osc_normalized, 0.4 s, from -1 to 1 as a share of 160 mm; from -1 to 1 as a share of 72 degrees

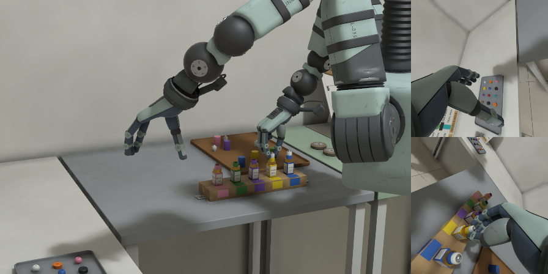R 379 -263 893, 0 -1 -100, 70 71 -1, 7, tips 12 28 105, 21 51 106, 5 44 104, -9 37 47. L 433 288 1053, 0 0 -100, -100 0 0, 81, tips 13 10 103, 18 -89 104, 3 -89 105, -11 -90 102. Base. Camera -109 1373 1444, 36 -89 -29, -92 -38 0

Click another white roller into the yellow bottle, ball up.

[-0.011, 0.008, 0.011, 0.000, 0.001, 0.017, 0.52, 0.003, -0.017, -0.005, -0.002, 0.016, -0.006, 0.000, 0.045, -0.001, 0.003, -0.013, 0.031, 0.000, 0.000, 0.000, 0.000, 0.000, 0.000, -1.00, 0.000, 0.000, 0.000, 0.000, 0.000, 0.000, 0.000, 0.000, 0.000, 0.000, 0.000, 0.000, 0.000, 0.000, 0.000]
